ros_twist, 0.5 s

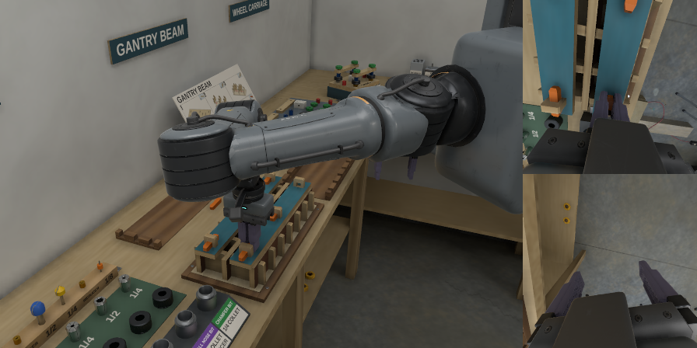R 536 -200 856, 0 0 -100, -43 -90 0, 94. L 289 412 945, 2 -2 -100, -77 -64 0, 11. Base. Camera -484 755 1551, 80 -39 -46, -44 -90 -1

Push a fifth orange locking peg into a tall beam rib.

right_twist: {linear: {x: 0.000, y: 0.000, z: 0.000}, angular: {x: 0.00, y: 0.00, z: 0.00}}
right_gripper: {position: 0.094}
left_twist: {linear: {x: 0.011, y: -0.013, z: 0.001}, angular: {x: 0.00, y: 0.00, z: 0.00}}
left_gripper: {position: 0.000}
cmd_vel: {linear: {x: 0.000, y: 0.000}, angular: {z: 0.000}}
